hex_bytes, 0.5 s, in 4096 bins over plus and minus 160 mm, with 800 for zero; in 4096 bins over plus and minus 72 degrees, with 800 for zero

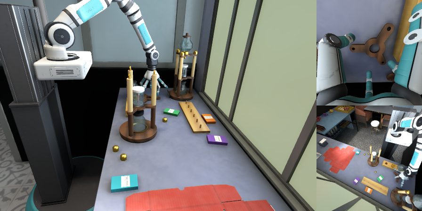R -29 467 1211, 0 100 0, -65 0 76, 112, tips 0 -64 146, 113 -36 129, 38 52 146, -38 52 147, -113 -37 129. Base. Camera 531, 2 43 90, 100 -4 0

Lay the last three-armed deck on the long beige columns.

81181DA158018048004A2800800800800800800800800800800800800800800800800800800
